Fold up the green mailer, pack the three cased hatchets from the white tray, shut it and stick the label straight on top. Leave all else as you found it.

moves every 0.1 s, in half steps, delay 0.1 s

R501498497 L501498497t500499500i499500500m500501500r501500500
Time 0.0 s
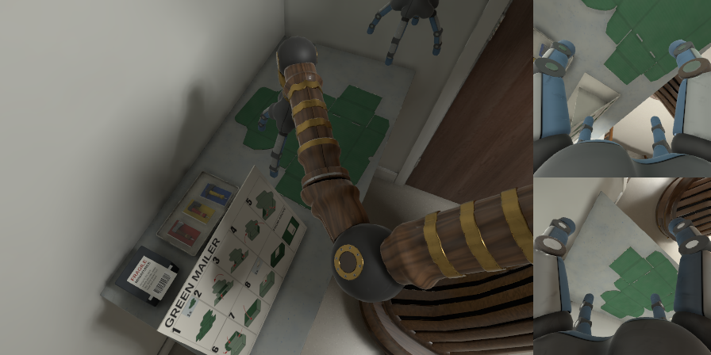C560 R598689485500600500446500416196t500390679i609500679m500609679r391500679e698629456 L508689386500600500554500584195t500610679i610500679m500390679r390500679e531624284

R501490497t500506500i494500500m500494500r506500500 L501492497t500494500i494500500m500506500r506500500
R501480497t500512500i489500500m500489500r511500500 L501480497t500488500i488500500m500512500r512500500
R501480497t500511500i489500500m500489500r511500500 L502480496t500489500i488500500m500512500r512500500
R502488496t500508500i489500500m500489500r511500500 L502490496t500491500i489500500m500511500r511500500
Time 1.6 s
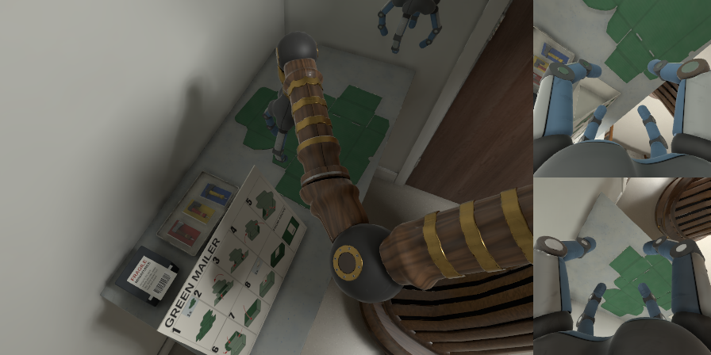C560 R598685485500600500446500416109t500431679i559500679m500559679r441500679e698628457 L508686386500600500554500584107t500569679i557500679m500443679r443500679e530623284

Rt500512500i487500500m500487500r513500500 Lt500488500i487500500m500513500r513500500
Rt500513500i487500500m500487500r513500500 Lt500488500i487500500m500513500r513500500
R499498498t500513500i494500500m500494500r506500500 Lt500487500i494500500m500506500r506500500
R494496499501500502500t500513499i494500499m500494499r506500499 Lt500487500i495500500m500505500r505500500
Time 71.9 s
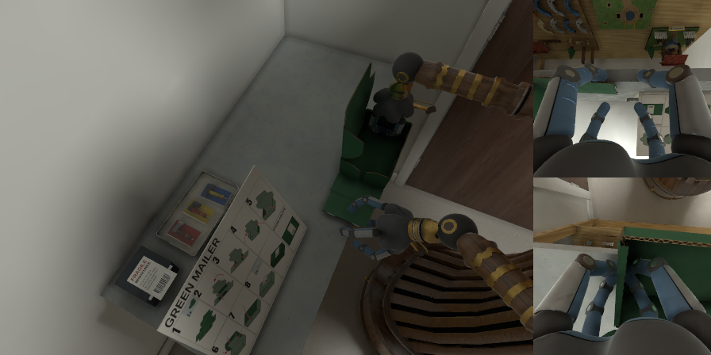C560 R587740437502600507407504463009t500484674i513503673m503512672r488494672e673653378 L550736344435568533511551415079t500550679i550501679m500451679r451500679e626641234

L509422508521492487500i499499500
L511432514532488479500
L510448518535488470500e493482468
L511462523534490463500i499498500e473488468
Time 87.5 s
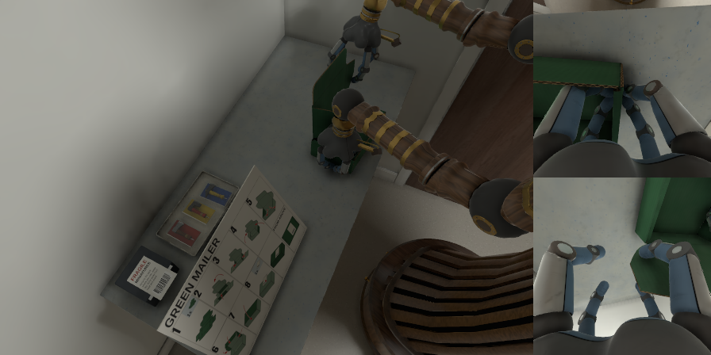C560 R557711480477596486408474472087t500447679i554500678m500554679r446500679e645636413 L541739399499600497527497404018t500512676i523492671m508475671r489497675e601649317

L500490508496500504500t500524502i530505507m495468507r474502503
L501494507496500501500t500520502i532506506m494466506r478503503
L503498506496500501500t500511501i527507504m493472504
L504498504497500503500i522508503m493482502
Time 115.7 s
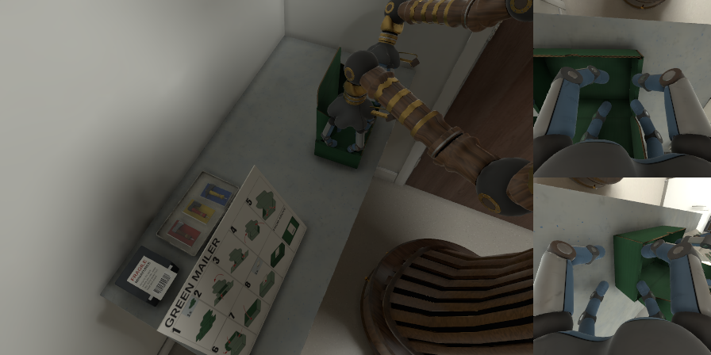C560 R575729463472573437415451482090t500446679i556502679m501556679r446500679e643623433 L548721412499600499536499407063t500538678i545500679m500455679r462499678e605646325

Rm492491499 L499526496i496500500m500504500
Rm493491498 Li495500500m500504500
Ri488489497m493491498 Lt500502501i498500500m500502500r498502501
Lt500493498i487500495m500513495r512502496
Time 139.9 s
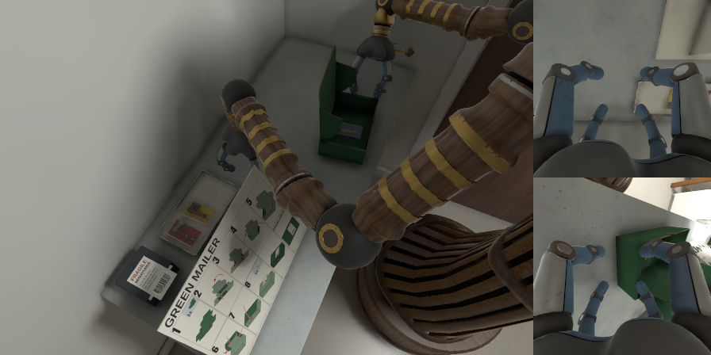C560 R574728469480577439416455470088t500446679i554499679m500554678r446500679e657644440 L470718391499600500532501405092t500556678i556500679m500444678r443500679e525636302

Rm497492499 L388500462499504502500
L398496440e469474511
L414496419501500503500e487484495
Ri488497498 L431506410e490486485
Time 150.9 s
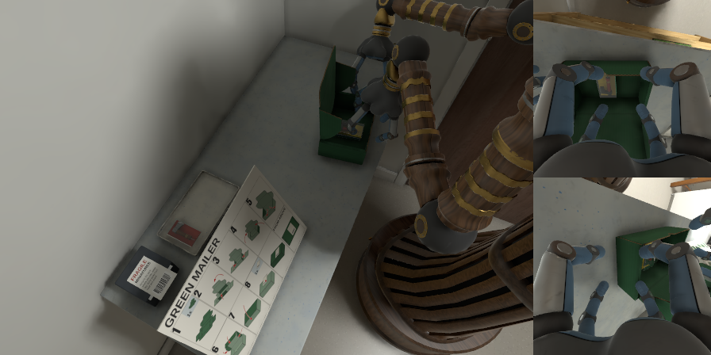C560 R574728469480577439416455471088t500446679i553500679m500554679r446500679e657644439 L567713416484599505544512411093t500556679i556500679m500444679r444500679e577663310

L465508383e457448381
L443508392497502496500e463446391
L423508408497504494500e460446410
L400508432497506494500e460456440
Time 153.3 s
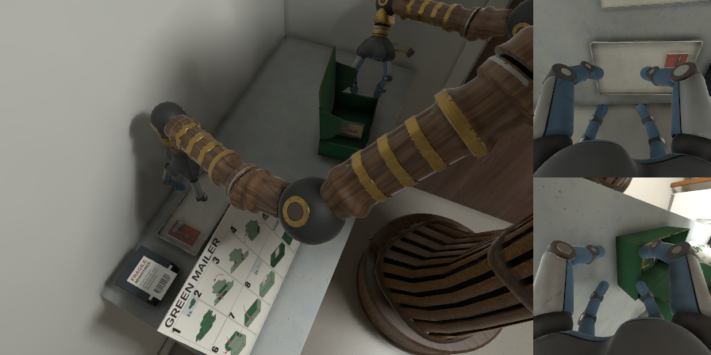C560 R574728469480577439416455471088t500446679i554500679m500553679r446500679e657644439 L433718369501600501528500404093t500557679i556500679m500444679r444500679e513625305

Ri494492500 L458516397e497490480
Rm493499501 L464530403
L474532422
L490518460
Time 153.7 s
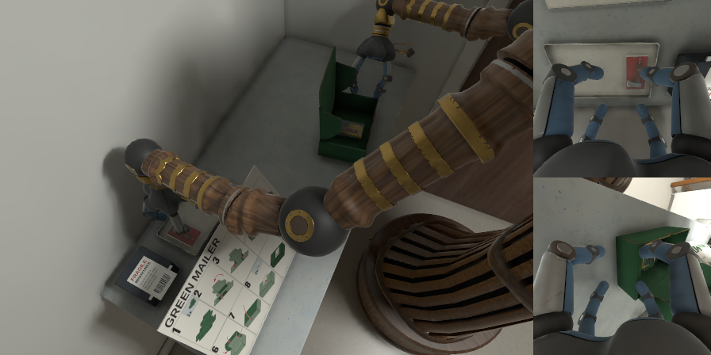C560 R574728469480577439416455471088t500446679i553500679m500554679r446500679e657644439 L424722350501600501528500404093t500557679i556500679m500444679r444500679e512624301

Rm492499500 L499502490
hold
hold
hold
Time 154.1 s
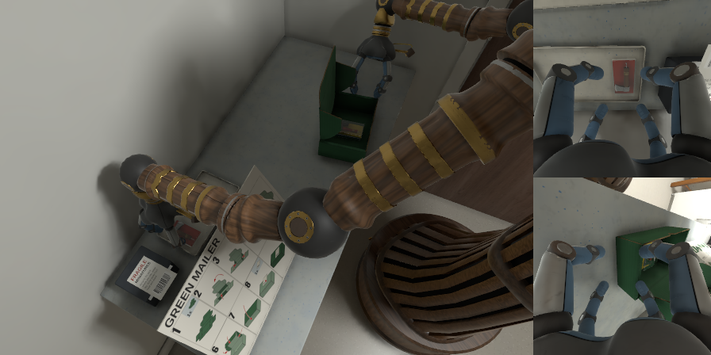C560 R574728469480577439416455471088t500446679i554500679m500554679r446500679e657644440 L422724345500600500528500404093t500557679i556500679m500444679r444500679e512623301

Rm492499500
L504498500
hold
hold
Ri495491499 L503526499500498500500
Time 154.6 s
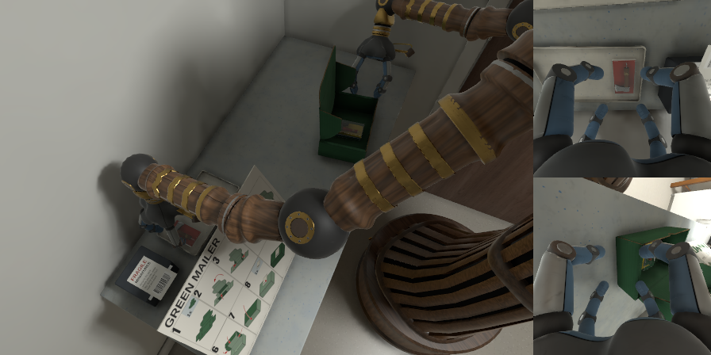C560 R574728469480577439416455471088t500446679i553500679m500554679r446500679e657644440 L422724345500600500528500404093t500557679i556500679m500444679r444500679e513623301

L504554497500496500500
L504556500
Ri495491500 L505540503
Rm492500501 L507522508
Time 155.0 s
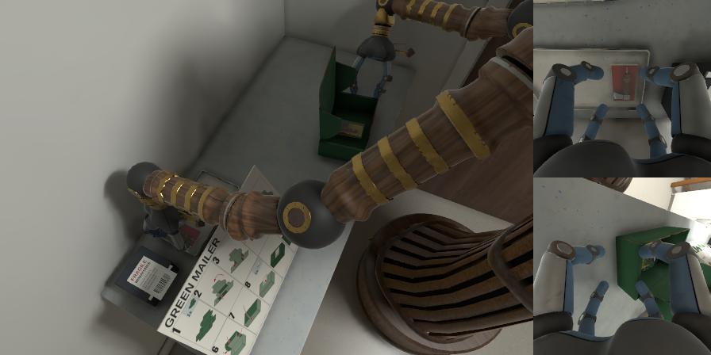C560 R574728469480577439416455471088t500446679i554500678m500553679r446500679e657644439 L422733344501600500530500405093t500557679i556500679m500444679r444500679e512625306

L508508511
Ri495491500 L509500512
Rm491500500 L509502512r499499500
L506510506
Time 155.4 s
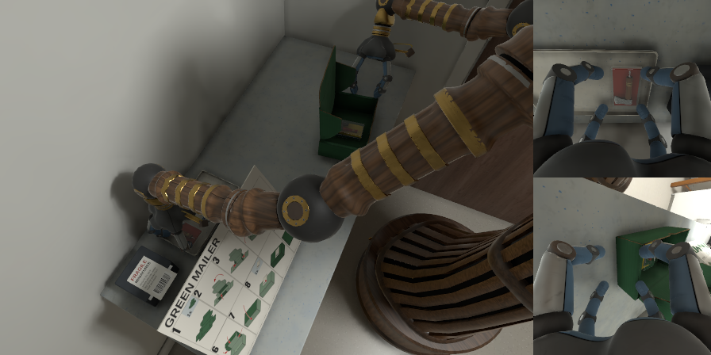C560 R574728469480577439416455471088t500446679i553500679m500554679r446500679e657644439 L423737346500600500530500405093t500557679i556500679m500444679r444501679e512626308

L503516499
L503514499t500498500i497500500m500502500r502499501
Lt500500501i495500500m500505500r499500501
Ri496491500 Lt500501500
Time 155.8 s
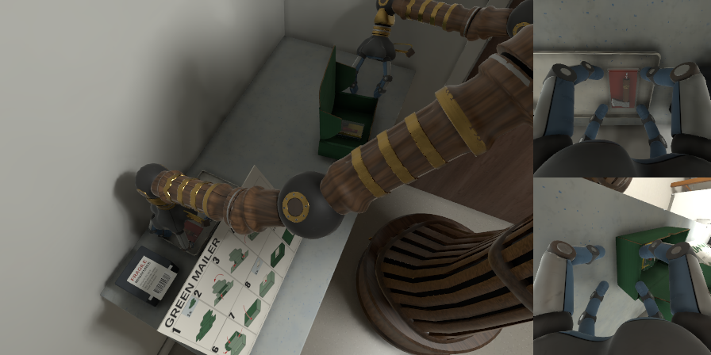C560 R574728469480577439416455471089t500446679i553500679m499554679r446500679e657644440 L424739347500600500530500405091t500556679i555500679m500445679r444500679e512626310

Rm493499501 Li495500500m500504500
Li495500500m500504500r499500500
Li495500500m500504500
Li495500500m500504500
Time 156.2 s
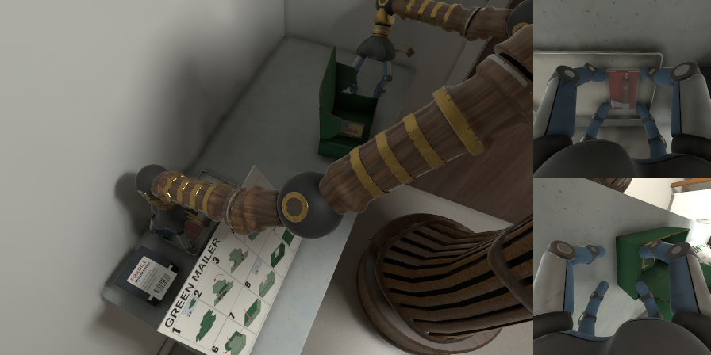C560 R574728469480577439416455471089t500446679i554500679m499554679r446500679e657644440 L424739347500600500530500405088t500557679i550500679m500450679r443500679e512626309

Ri496490500 Li495500500m500504500
Li500501500m500504500
Lm500505500
Rm493498500 Lt500498500i495500499m500503499r505500499
Lt500493499i488500497m499507498r510499498
Lt500489498i484500495m499513495r516499496
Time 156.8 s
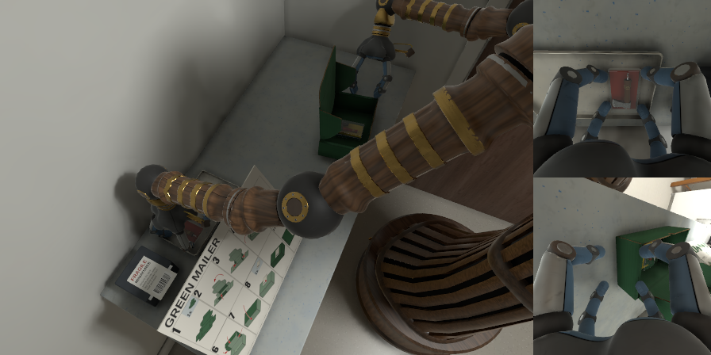C560 R574728469480577439416455471089t500446679i554500679m500554679r446500679e657644439 L424739347500600500530500405083t500558679i547500679m501455679r443501679e512626309

Lm499513495
L503494499i486502495m499513495
L503474499i487503496m498512496
L503450499i487504496r513497497
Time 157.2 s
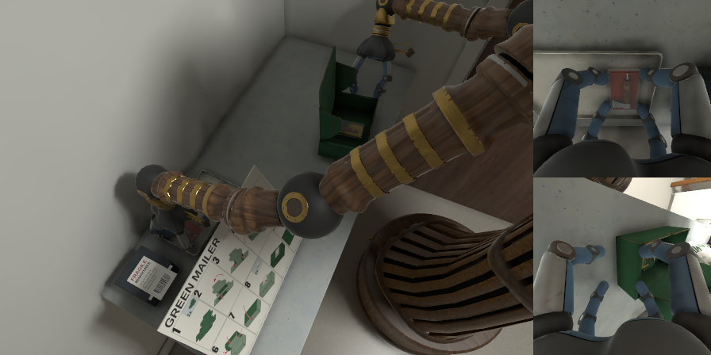C560 R574728469480577439416455471088t500446679i554500679m500554679r446500679e657644439 L424739347500600500530500405079t500555679i543498678m501456678r446502678e512626309

Rm493498500 L502440501
L504444500e502494480
L504464500
hold
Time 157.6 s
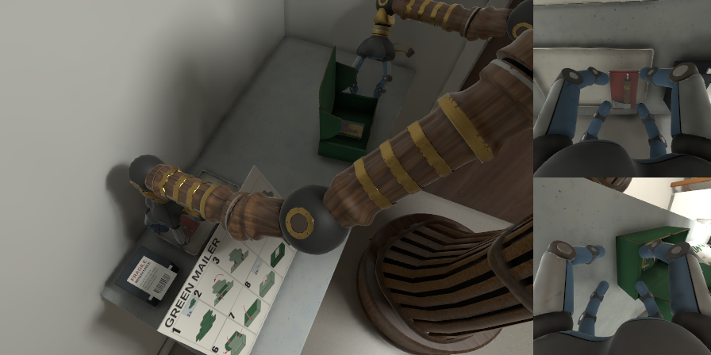C560 R574728469480577439416455471088t500446679i554500679m500554679r446500679e657644440 L424728347500600500530500405079t500555679i543498678m501457678r446502678e513625302

Ri496490499m494498499 Li487505496m497511497r513496497
hold
L503492506
L517468541
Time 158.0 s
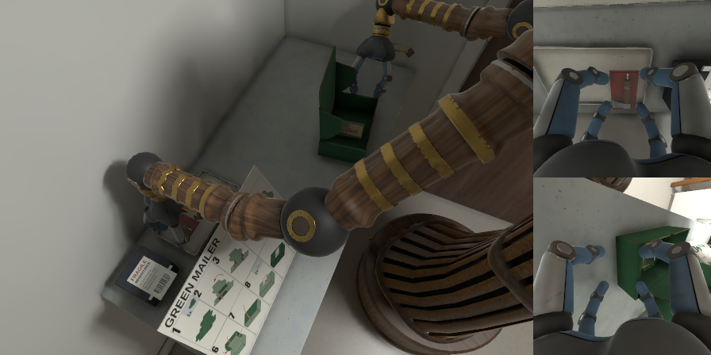C560 R573728469480577439416455471088t500446679i554500678m500554678r446500679e657644440 L424726347500600500530500405079t500555679i543499678m501457678r446501678e513625302

L531446581t500491497i487506495m496511496
Ri495491500m494498501 L544454603
L553476608
Rm494497501 L565494606e509524539
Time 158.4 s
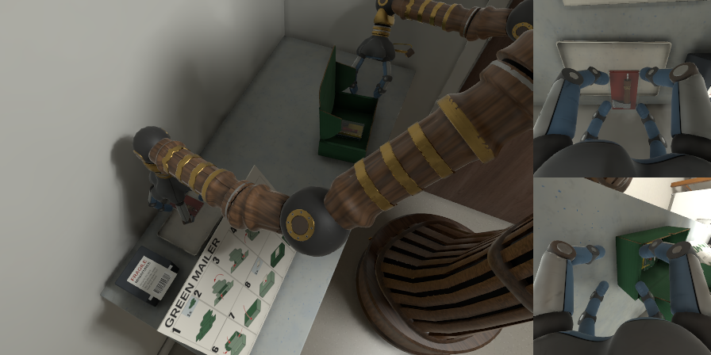C560 R574728469480577439416455471088t500446679i554500678m500554678r446500679e657644440 L431718365500600500530500405079t500555678i543499678m501457678r446501678e513626305

Ri495491500 L576500598i487507496r513495497
L590500585502498501500
L601498566503496504500
L614498546503496504500
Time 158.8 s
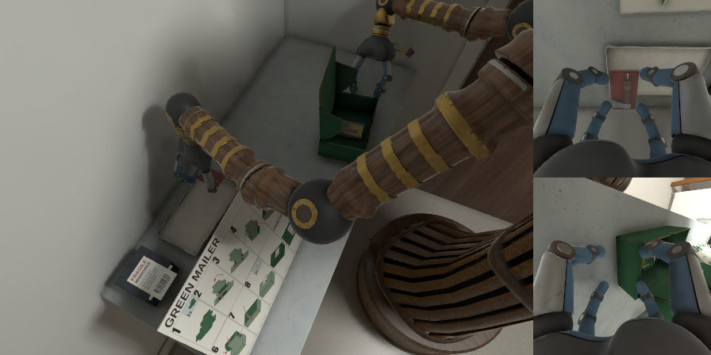C560 R573728470480577439416455471088t500446679i554500679m500554679r446500679e657644439 L445718384499600500531500405079t500555678i543499678m501457678r446501678e517631308

L622498527503496504500i487508496m495511497e570552481
L625496509503496504500
L625496493503494504500
L620496483
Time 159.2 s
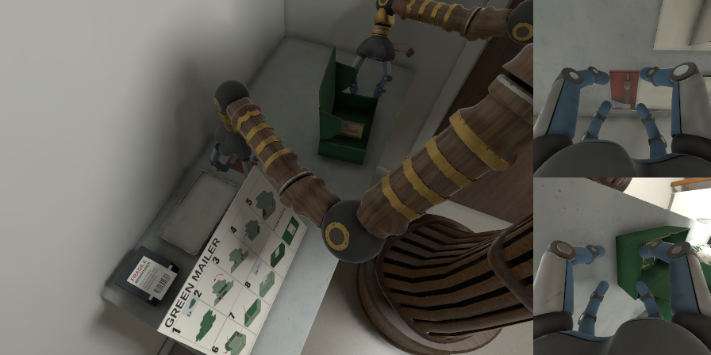C560 R573728470480577439416455471088t500446679i554500679m500554679r446500679e657644439 L471717390495600502534503406079t500555678i544500679m501457678r446501678e533643302

Ri494492500 L616496479502496501500e566522454
Rm494497500 L616498474501496503500t500490498i487508495m494511496r513494497e556508444
L619500469499496502500e554502443
L624498469500496500500e550496445
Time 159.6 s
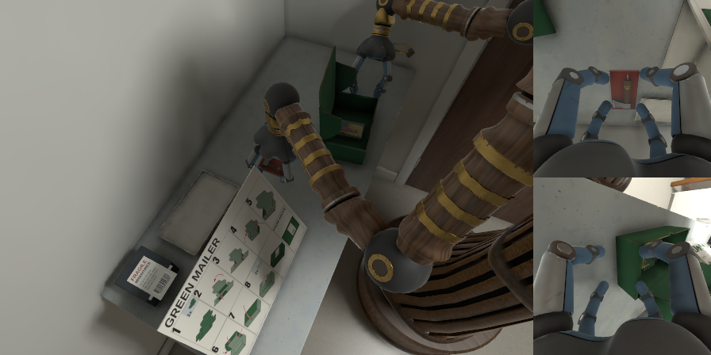C560 R574728470480577439416455471088t500446679i554500679m500554679r446500679e657644439 L497716387491600504537507407079t500555678i544500679m501457678r446501678e550648291

L624498472500496500500e543492446
L626498477499496502500e535490453
Rm494497499 L625498484499496502500e529490463
L625498495500496500500e526496478
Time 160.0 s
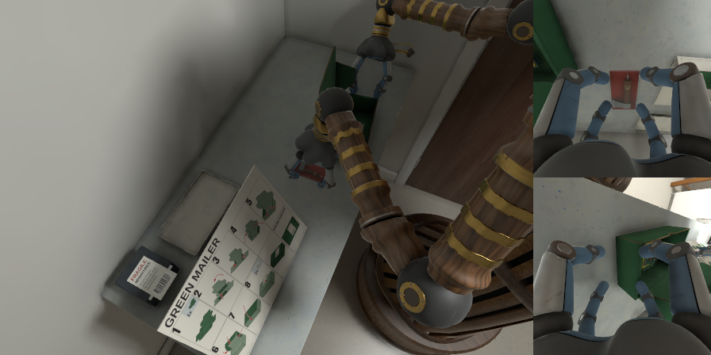C560 R574728469480577439416455471088t500446679i554500679m500554679r446500679e657644440 L524715382488599505540509409079t500555678i543500678m501457678r446501678e560646278

L626498507500496500500m493510496e521504495
L622498527499496502500e518518521
L612498549501496503500e518534551
Ri495492500m495496500 L593496576501498503500e522548580
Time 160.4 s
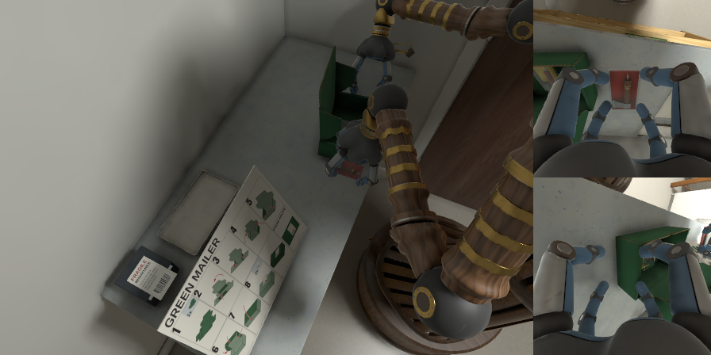C560 R574728469480577439416455471089t500446679i554500679m500554679r446500679e656644440 L551715384485599505543511411079t500555678i543500678m501457678r446501678e565647277

L571494595499498502500e530556605
L549494611e539554621
L531494619e548548626
L505496612498500495500
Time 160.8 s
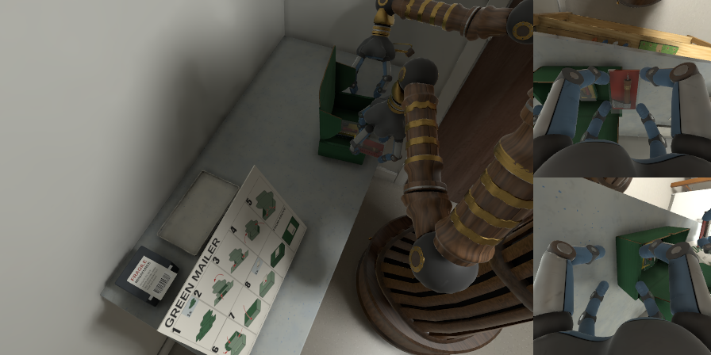C560 R574728469480577439416455471089t500446679i554500679m500554679r446500679e656644440 L566714404483598505545512411079t500555678i543500678m501457678r446501678e572658298

L481500601498500487500
L464506587496500482500
L454508577494500481500i488508496m492510497r514493497
L458522557497500485500
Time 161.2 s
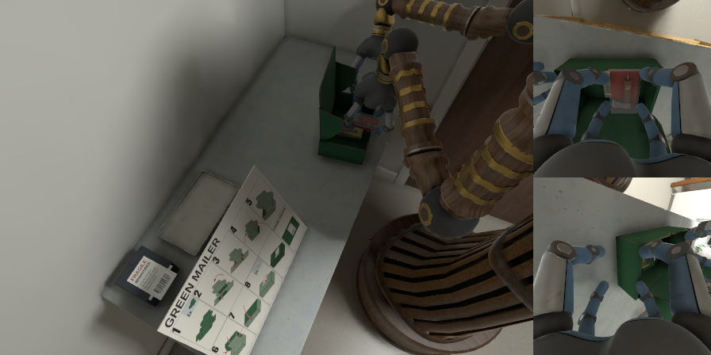C560 R574728470480577439416455471089t500446679i554500679m500554679r446500679e656644440 L564714427492600502546505411079t500555678i543500678m501457678r446501678e585665325

Rm495495499 L471546532499500493500
L483558511
L490554501502500501500
L493544496
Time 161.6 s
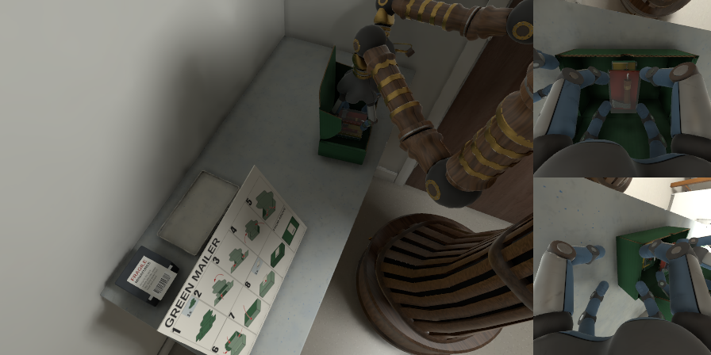C560 R574728470480577439416455471089t500446679i554500679m500554679r446500679e657644440 L558723436501600499546499411079t500555678i543499678m501456678r446501679e591665338

Ri495492499 L497536496i488505496m495510497r513496497
L499524497t500496499i494504499m496505499r506497499
L501508498t500501500i500501500m499500500r500499500
Li501501500m500499500r499500500
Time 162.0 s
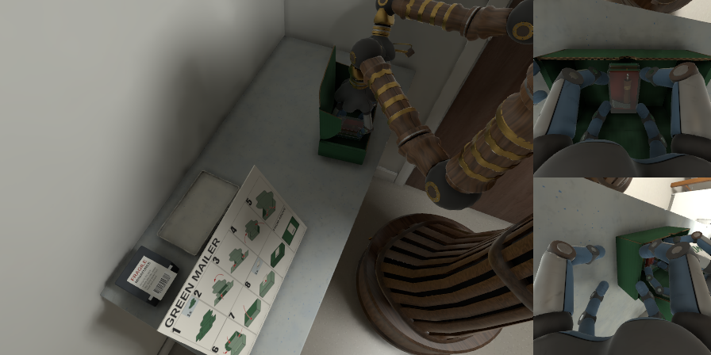C560 R574728470480577439416455471089t500446679i554500679m500554679r446500679e657644440 L557731436500600500546500411079t500555678i544499679m501456678r446501679e590665337

Rm495494500 Lt500502500i502501500m500498500r498500500
Lt500502500i502501500m499498500r498499500
Lt500503500i503501500m499497500r497499500
Lt500504500i504501500m499497500r496499500
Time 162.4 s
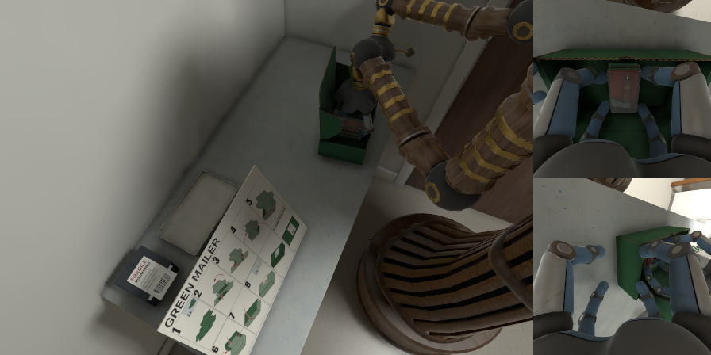C560 R574728470480577439416455471088t500446679i554500678m500554679r446500679e657644439 L557731436500600500546500411084t500558679i546499679m502454679r444502679e590665337

Lt500502500m500496500r498500500
Lt500500501i508500500m500491500r500499500
Ri494492500 Lt500498500i508500500m499492500
Lt500497500m499494500
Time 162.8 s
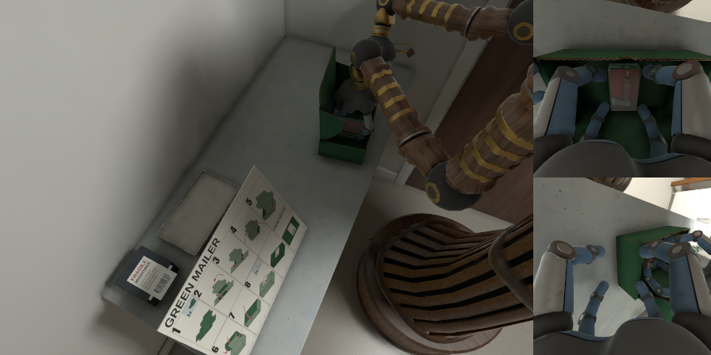C560 R574728470480577439416455471088t500446679i554500678m500554679r446500679e657644439 L557731436500600500546500411092t500561679i551500679m501449679r441501679e590665337

Lm499497500
hold
Lm500499500
hold
hold
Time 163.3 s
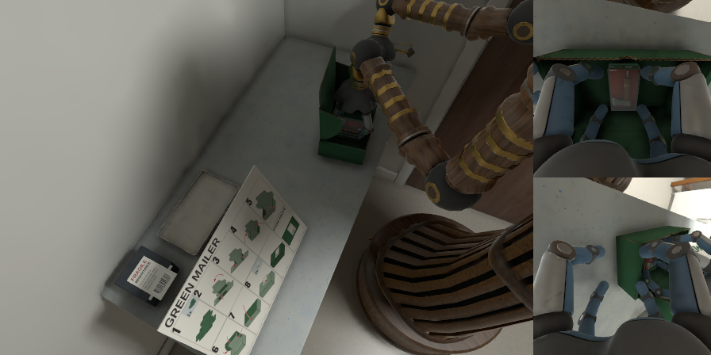C560 R574728470480577439416455471088t500446679i554500679m500554679r446500679e657644439 L557731436500600500546500411096t500558679i557500679m500443679r442500679e590665337

hold
Ri494492500 L499500497
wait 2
L500494500i499500500
Rm495494499 L501466498t500498500i497500500m500503500r503500500
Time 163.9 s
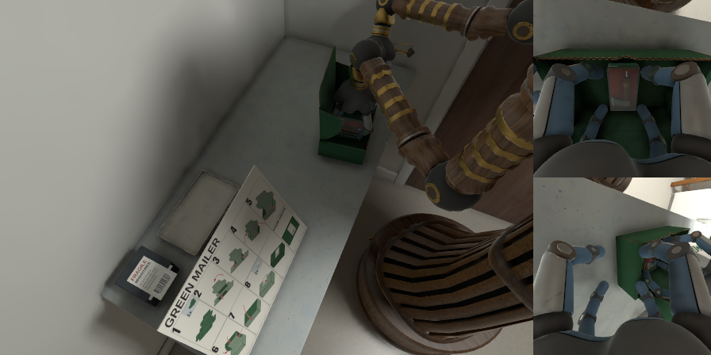C560 R574728470480577439416455471088t500446679i554500679m500554679r446500679e657644440 L556731436500600500546500411096t500558679i557500679m500443679r442500679e590665337

R505516491 L504436493499500502500t500493499i489500498m500511498r511500498
R505508491 L514412483501500510500t500496500i495500500m500504500r505500500
R505496491 L527400471506500519500t500492500i492500500m500507500r507500500
R504484493m497494499 L545400459510500528500t500489501i490500501m500509501r509500501e467498439
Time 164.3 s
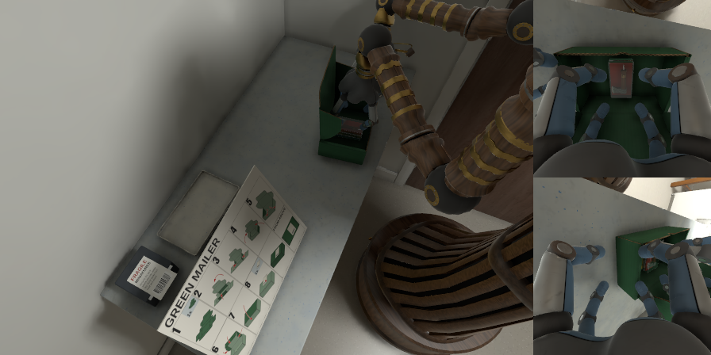C560 R574727469480577439416455471087t500446679i552499679m498552679r446500679e657644439 L558716434495600502546504411084t500553678i550500679m500449678r448500678e589665335

R502472496504498500500m502501500 L553412453510500533500t500489500i488500500m500511500r511500500
R500476500i503504500m504504500 L538446468506500522500i495500500m500510500r511500500
Ri505507500m504505501 L515482490t500495500i495500500m500505500r505500500
Ri505507500 Lt500498499i496500499m500503499r503500499
